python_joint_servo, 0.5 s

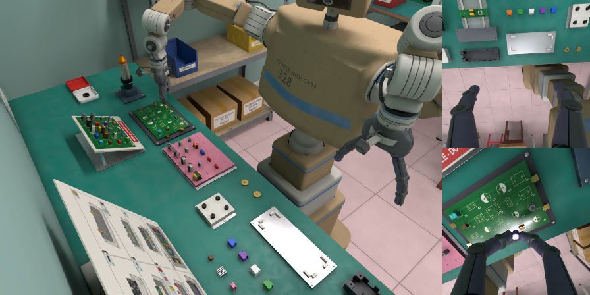R joints 124 64 -129 104 -76 11 -113, 352 -451 75, 0 1 -100, -49 -87 -1, 8, tips 0 -14 145, 0 11 146. L joints 170 46 -133 123 -84 50 -120, 274 350 291, 0 0 -100, 0 -100 0, 126, tips 0 75 146, 0 -74 147. Torso joints 425. Base. Camera 785 528 787, -43 -59 -68, -81 59 0
right.servo_j([2.164, 1.108, -2.250, 1.821, -1.333, 0.190, -1.972])
right.gripper.move(0.008)
right.move_thumb(0.000, -0.014, 0.145)
right.move_index(0.000, 0.011, 0.146)
left.servo_j([2.967, 0.805, -2.329, 2.151, -1.464, 0.871, -2.101])
left.gripper.move(0.126)
left.move_thumb(0.000, 0.075, 0.146)
left.move_index(0.000, -0.074, 0.147)
torso.move(0.425)
base.move(0.000, 0.000, 0.000)

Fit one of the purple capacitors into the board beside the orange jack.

right.servo_j([2.125, 1.199, -2.294, 1.696, -1.307, 0.146, -2.175])
right.gripper.move(0.000)
right.move_thumb(0.000, -0.006, 0.142)
right.move_index(0.000, 0.000, 0.141)
left.servo_j([2.966, 0.804, -2.329, 2.150, -1.463, 0.870, -2.100])
